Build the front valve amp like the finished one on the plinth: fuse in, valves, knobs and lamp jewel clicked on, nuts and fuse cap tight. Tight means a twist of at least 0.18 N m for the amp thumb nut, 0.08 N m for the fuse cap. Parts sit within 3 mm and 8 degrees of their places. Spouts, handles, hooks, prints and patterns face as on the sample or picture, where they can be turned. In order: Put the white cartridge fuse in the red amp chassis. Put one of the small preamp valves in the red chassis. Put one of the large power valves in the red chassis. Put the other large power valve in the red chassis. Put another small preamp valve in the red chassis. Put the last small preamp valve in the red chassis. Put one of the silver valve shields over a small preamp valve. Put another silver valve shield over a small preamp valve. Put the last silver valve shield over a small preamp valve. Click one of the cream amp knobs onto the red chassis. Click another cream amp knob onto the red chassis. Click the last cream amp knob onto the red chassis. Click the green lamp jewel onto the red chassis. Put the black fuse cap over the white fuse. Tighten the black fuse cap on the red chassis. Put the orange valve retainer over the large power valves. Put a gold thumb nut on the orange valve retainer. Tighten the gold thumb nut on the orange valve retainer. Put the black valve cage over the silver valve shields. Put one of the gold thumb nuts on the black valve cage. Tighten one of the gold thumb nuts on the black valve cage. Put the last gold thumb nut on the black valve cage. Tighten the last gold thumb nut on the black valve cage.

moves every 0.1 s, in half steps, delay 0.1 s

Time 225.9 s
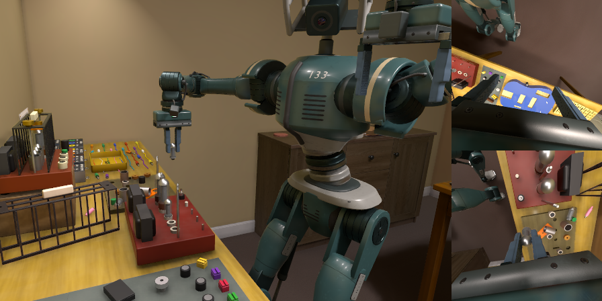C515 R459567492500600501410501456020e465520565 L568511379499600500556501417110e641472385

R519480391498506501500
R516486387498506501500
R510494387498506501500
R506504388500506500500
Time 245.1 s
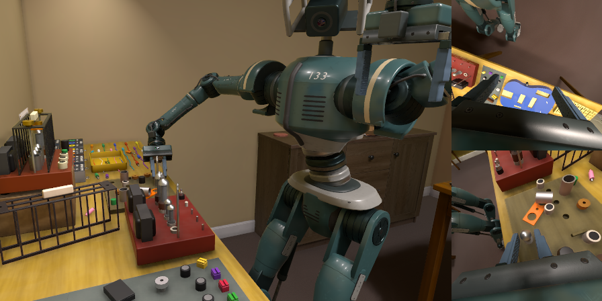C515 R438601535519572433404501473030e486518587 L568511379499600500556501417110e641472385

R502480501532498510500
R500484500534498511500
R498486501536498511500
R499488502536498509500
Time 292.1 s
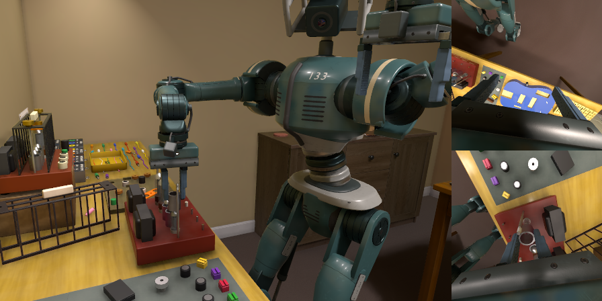C515 R468581431500600501405500470030e456523503 L568511379499600500556501417110e641473385

R500548500500500500509
R500548500
R500540500
R500530500500500500509
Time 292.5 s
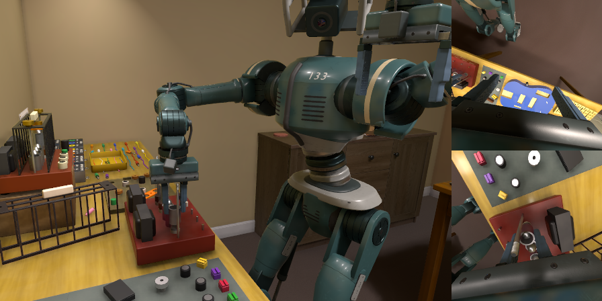C515 R468591431500600501405500470030e457528503 L568511379499600500556501417110e641473385

R500522500
R500518500
R500516500
R502510499
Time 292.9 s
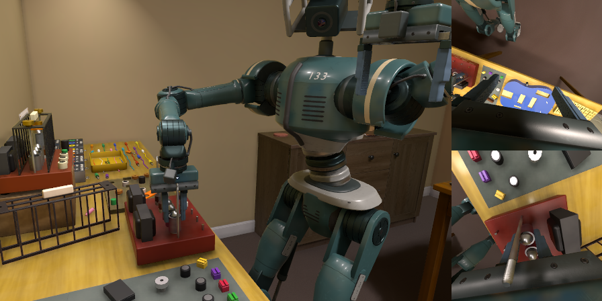C515 R468595431500600501405500470030e457530503 L568511379499600500556501417110e641473385

hold
hold
R500502500500500500510
hold
hold
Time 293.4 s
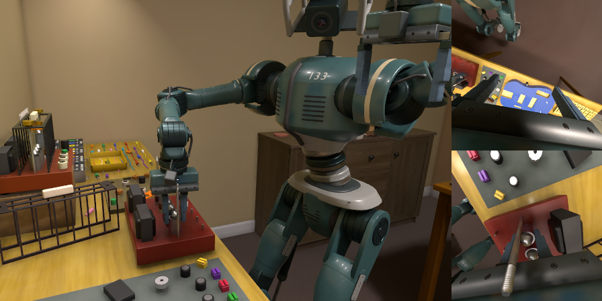C515 R468595431500600501405500470035e457530503 L568511379499600500556501417110e641473385

hold
R500488500
R501466502
R503444512500496500493
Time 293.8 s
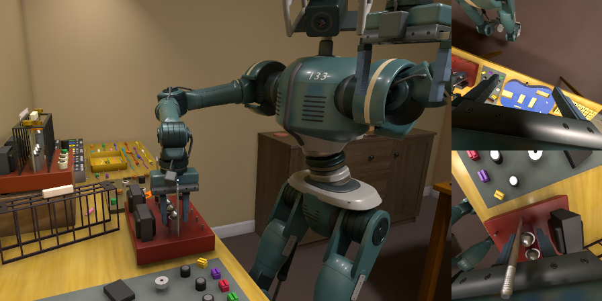C515 R468594431500600501405500470040e457529503 L568511379499600500556501417110e641473385

R509430531500494500500
R516430556500490500500e485460552
R521442581500484500500e484464577
R518460601500480500500
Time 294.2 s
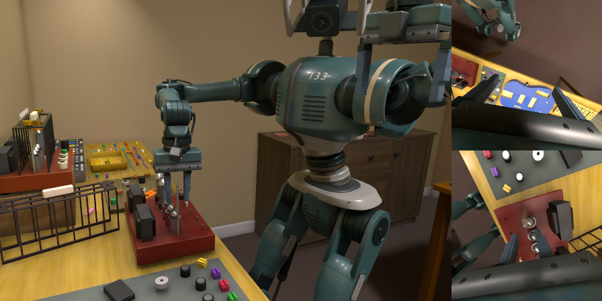C515 R471580439500600500406500465033e454521513 L568511379499600500556501417110e641472385

R515476612502478499500
R505488615501476498500
R495500616501474498500
R482508615502472499500
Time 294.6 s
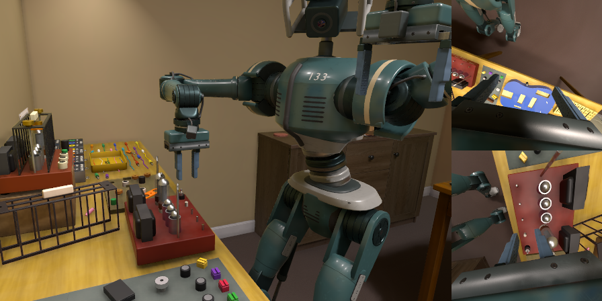C515 R473575462500600500414500450033e454519537 L568511379499600500556501417110e641473385

R471514610502472499500
R459522605502474499500
R447526598500474500500e550500602
R436530591500474500500e550496588
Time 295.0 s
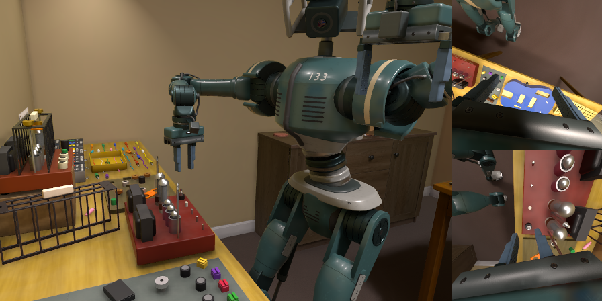C515 R466578484500600500425500434033e463520561 L568511379499600500556501417110e641473385

R428534583500476500500e545494571
R421536574502476499500
R417538567502478499500
R413542562500478500500
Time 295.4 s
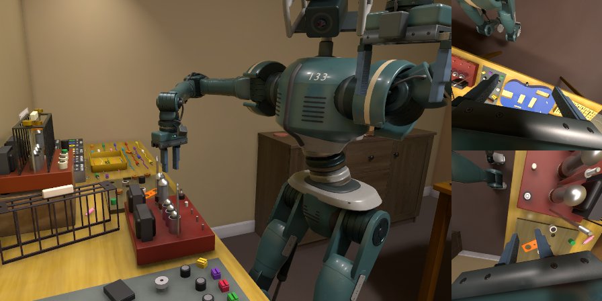C515 R451585501501600500438501422033e470520573 L568511379499600500556501417110e641473385

R411546554501480502500
R417548544501482502500
R427552535501484502500
R444550524500488500500
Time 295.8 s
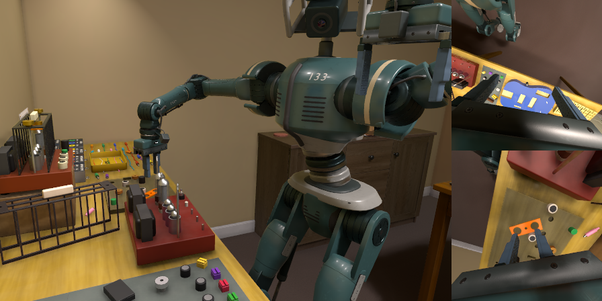C515 R433595512501600500449501414033e470522573 L568511379499600500556501417110e641473385

R468544511
R485534504
R494520502501498502500
hold
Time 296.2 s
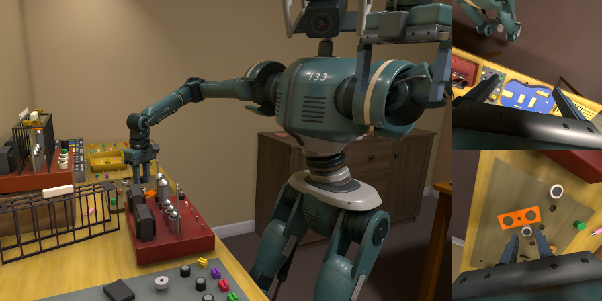C515 R427604515501600501452501412033e469524570 L568511379499600500556501417110e641473385

R501502498
hold
hold
R500500500
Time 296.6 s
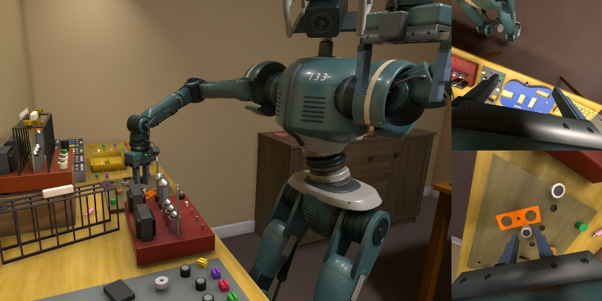C515 R427604515500600501453501412033e469524570 L568511379499600500556501417110e641473385

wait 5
R500512500
R501524502
R501530502
R500524500
R500514500
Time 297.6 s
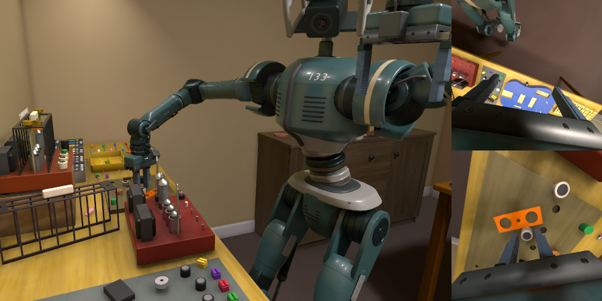C515 R427609515500600501453501412033e468526569 L568511379499600500556501417110e641473385

R500506500
hold
R500500500500500500467
hold
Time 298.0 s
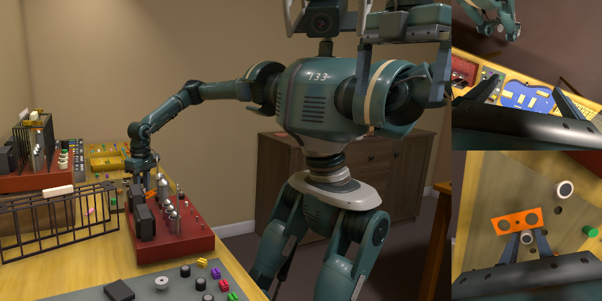C515 R427610515500600501453501412033e468526569 L568511379499600500556501417110e641473385

hold
hold
R500496500
R501478498
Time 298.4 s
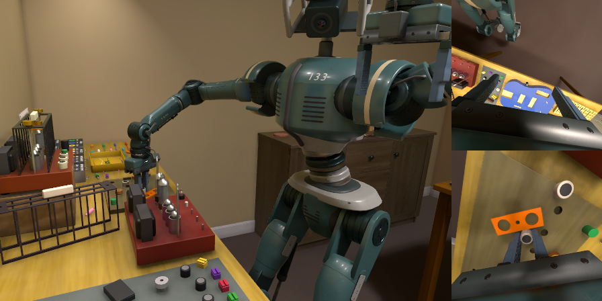C515 R427610515500600501453501412022e468526569 L568511379499600500556501417110e641473385

R504454493
R517430481500498500500
R536420465500494500500
R555422453500492500500
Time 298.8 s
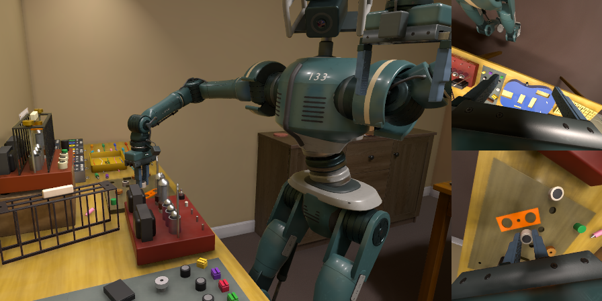C515 R430599512500600500454500411022e469523571 L568511379499600500556501417110e641473385

R568434448500490500500e498482499
R580448444499490498500
R586458443499490498500
R590466442501488498500
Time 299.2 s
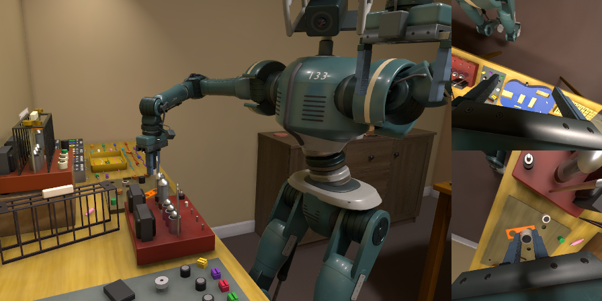C515 R445586501500600500460500408022e468520570 L568511379499600500556501417110e641472385

R591470439500488500500
R587476434500488500500
R581480427499488498500e461492434
R575484419499486498500e457496414
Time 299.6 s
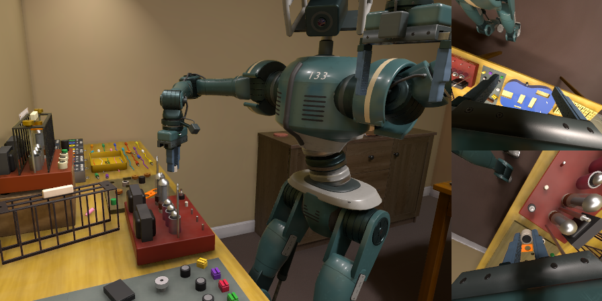C515 R463580487499600501468500405022e462520559 L568511380499600500556501417110e641472385

R566486411500486500500e457500400
R553492402500486500500e463500382
R541498395499486498500
R532506391499486498500
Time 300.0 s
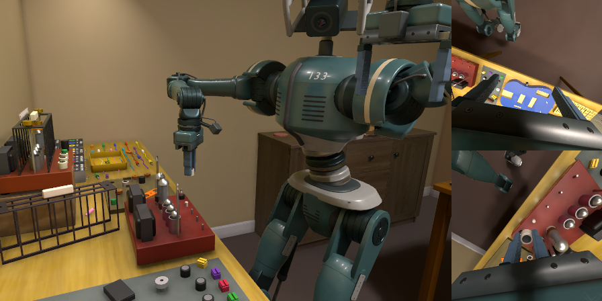C515 R476578468500600501478501402022e454520535 L568511379499600500556501417110e641472385

R525512391498486501500
R522520392498486501500
R523530398498488501500
R524544414498488501500
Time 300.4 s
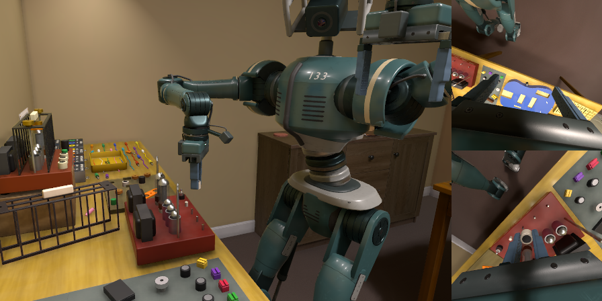C515 R481581445500600501488501401022e454523511 L568511379499600500556501417110e641472385

R522550438498492501500
R516550462498494499500
R509542481
R503528495
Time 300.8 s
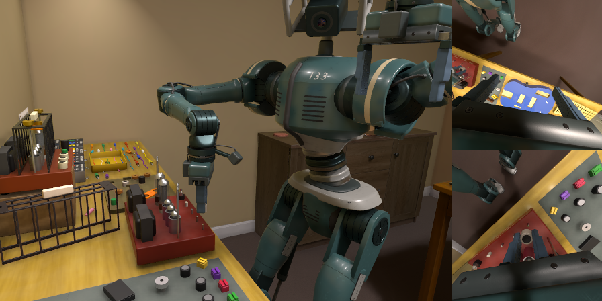C515 R485591434500600501494501400022e457528501 L568511379499600500556501417110e641472385

R500512500500500500500
R500506500
hold
hold
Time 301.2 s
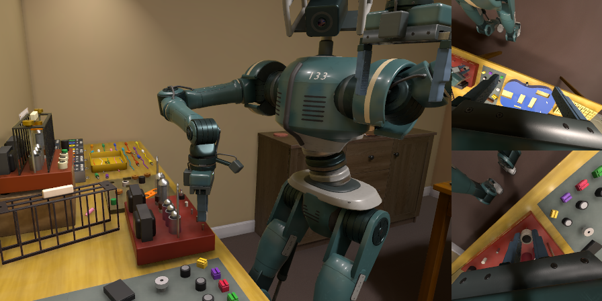C515 R486594433500600500494500400022e457529501 L568511379499600500556501417110e641472385

hold
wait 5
R498510501
R499520502
R501526502
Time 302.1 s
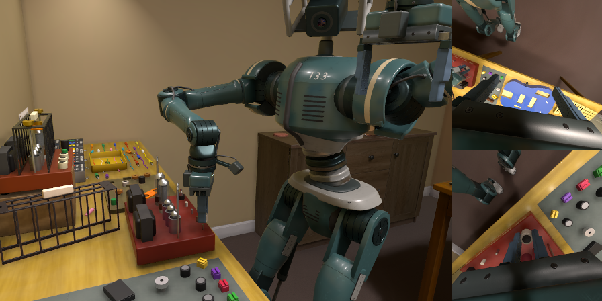C515 R485596433500600500494500400022e457530501 L568511379499600500556501417110e641472385

R500524500
R500522500
R500522500
R500522500
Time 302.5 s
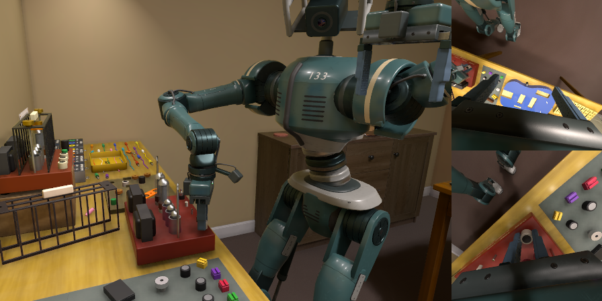C515 R485600434500600500494500400022e458533501 L568511379499600500556501417110e641472385

R500524500
R500524500
hold
hold
R500512500
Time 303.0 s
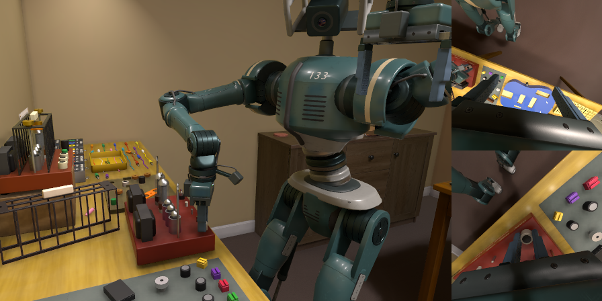C515 R486601433500600500494500400022e458533501 L568511380499600500556501417110e641472385

R500500500
R500498500
hold
hold
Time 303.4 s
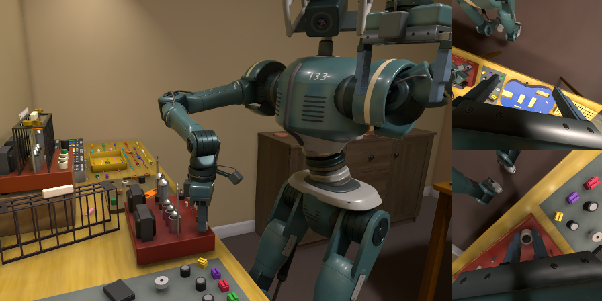C515 R486601433500600501494501400022e458533501 L568511379499600500556501417110e641473385

hold
R500498500500500500511
hold
R500498500
hold
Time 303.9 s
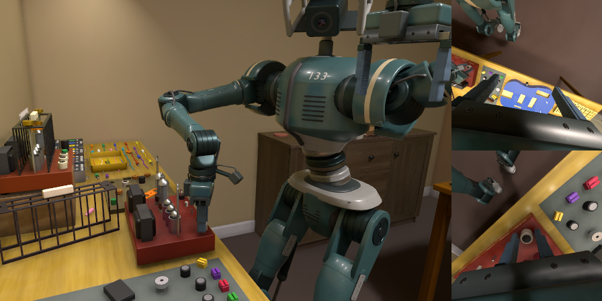C515 R486600433500600501494501400033e458532501 L568511379499600500556501417110e641472385

R500496500
R501480502
R497460505500502500500
R489444522500510500500
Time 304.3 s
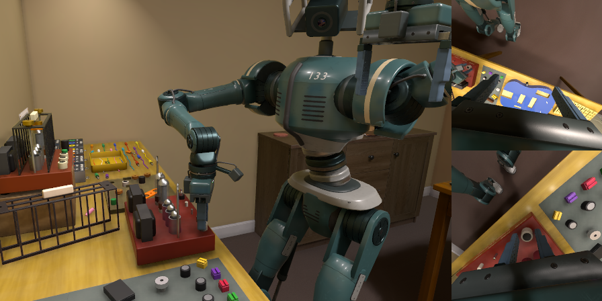C515 R485596434500600500494500400033e457530502 L568511379499600500556501417110e641472385

R481434543500518500500
R474430561500524500500
R466432570500528500500
R459436576502532499500
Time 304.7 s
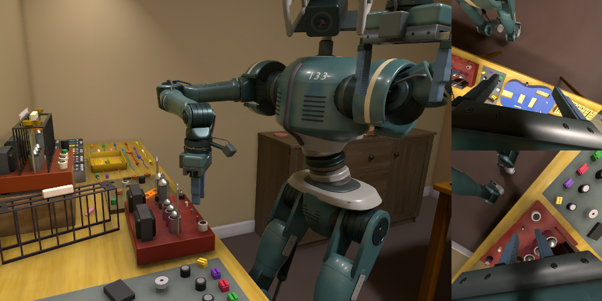C515 R480582445500600500478500403033e454523515 L568511379499600500556501417110e641473385

R453440578502534499500e494464591
R447446577502534499500e501466591
R441450577500534500500
R434456577500534500500
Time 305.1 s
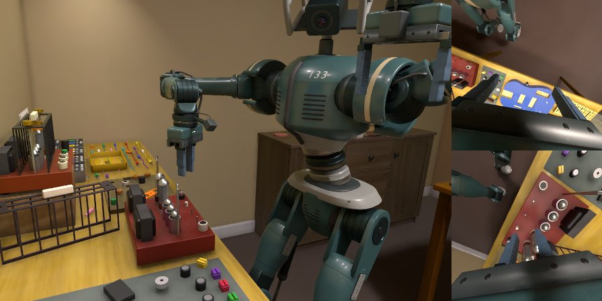C515 R469570461500600500454500411033e454517534 L568511379499600500556501417110e641472385

R431462573502534499500
R426470571502536499500
R422480570502536501500
R415492567501536502500
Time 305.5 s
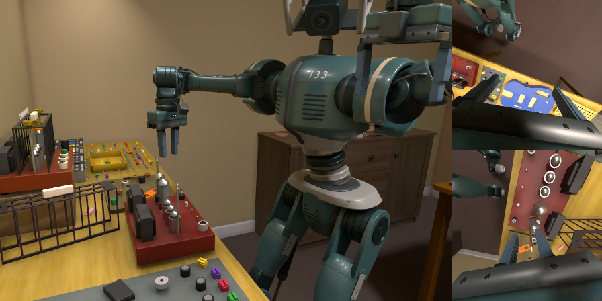C515 R454563476500600500433501426033e458515550 L568511379499600500556501417110e641472385

R414508564500534500500
R420532556500530500500
R429554545502524499500
R450578531502518499500
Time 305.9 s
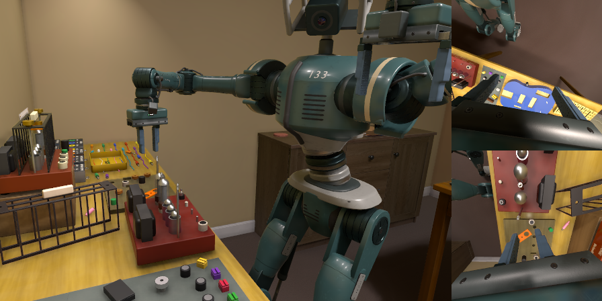C515 R438569488501600500418501442033e461517558 L568511380499600500556501417110e641472385

R466594520501512502500
R484602509e499520498
R494602502e498524494
R499592498e498526492
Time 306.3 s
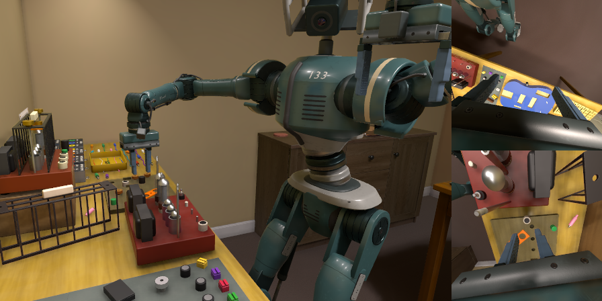C515 R433589491500600501415501447033e461522558 L568511379499600500556501417110e641473385

R502580499
R500560500
R502540499
R499524498
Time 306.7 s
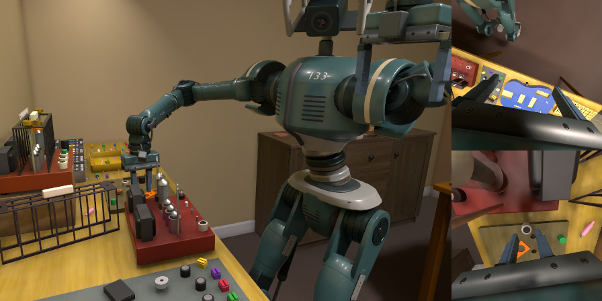C515 R433603491500600501415501447033e461527556 L568511379499600500556501417110e641472385

R500512500
R500504500
hold
hold
hold
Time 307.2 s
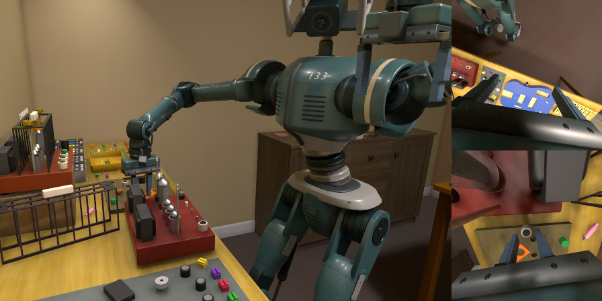C515 R433604491500600501415500447033e461527556 L568511379499600500556501417110e641472385

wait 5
R500512500
R502524499
R502530499
R500526500
R500514500
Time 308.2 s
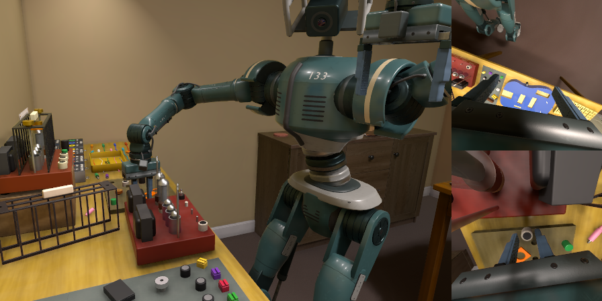C515 R433609491500600501415501447033e461529555 L568511379499600500556501417110e641472385

hold
R499500498
R500500500500502500467
R500500500
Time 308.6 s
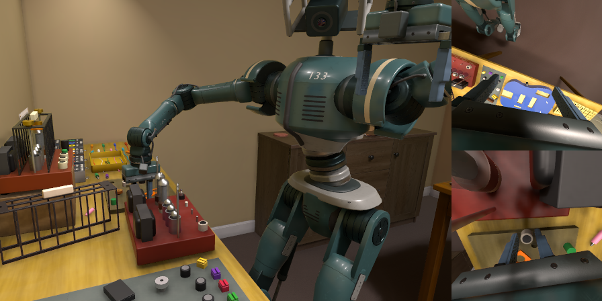C515 R433610491500600501415500447030e461530555 L568511379499600500556501417110e641472385

hold
hold
R500496500
R500478500
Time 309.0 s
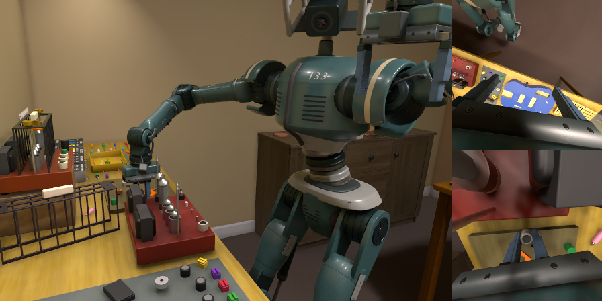C515 R433610491500600501415501447022e461529555 L568511379499600500556501417110e641472385

R500452500
R498422501
R498400501
R500390500
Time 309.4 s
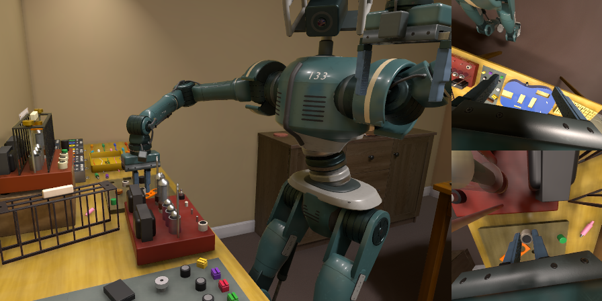C515 R433595491500600501415500447022e461525558 L568511379499600500556501417110e641472385

R502386499e500460508
R507388494
R515390486
R533404468
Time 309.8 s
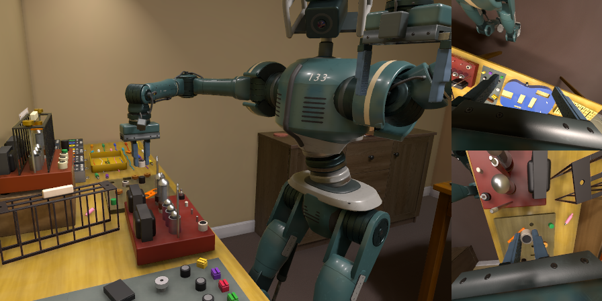C515 R435572490500600500415500447022e461517559 L568511379499600500556501417110e641473385

R550424450
R567448435
R575468427
R580490421
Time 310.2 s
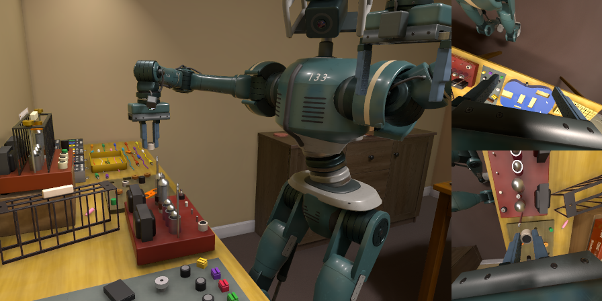C515 R448559477500600501415500447022e458513550 L568511379499600500556501417110e641473385

R582508421
R582524423499498498500e481498426
R577534426
R574548429
